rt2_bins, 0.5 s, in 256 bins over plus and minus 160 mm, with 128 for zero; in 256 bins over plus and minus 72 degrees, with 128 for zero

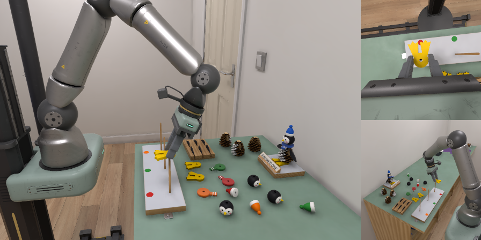R 377 -177 163, -42 1 -91, 2 100 0, 33. Base. Camera 303 -783 485, 16 92 -35, 99 -17 0

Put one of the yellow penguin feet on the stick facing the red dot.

0 128 128 84 128 128 128 202 128 128 128
